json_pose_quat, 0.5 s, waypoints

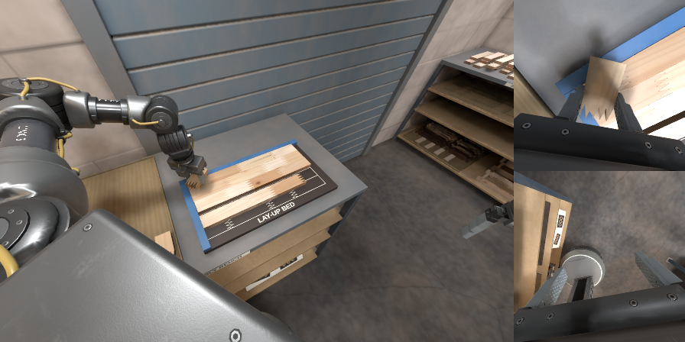R 506 -330 231, 0 0 -100, 0 -100 0, 110. L 423 462 71, 13 3 -99, 24 -97 0, 47. Base. Head 29 49. Camera 119 38 646, 58 32 -75, 48 -88 0
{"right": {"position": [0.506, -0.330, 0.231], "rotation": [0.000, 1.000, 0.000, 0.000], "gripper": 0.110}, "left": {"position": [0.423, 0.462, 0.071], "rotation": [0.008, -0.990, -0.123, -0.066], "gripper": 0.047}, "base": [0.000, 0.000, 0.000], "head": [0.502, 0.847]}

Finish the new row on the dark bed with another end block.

{"left": {"position": [0.552, 0.314, 0.072], "rotation": [-0.005, -0.995, 0.071, -0.068], "gripper": 0.033}, "base": [0.000, 0.000, 0.001]}
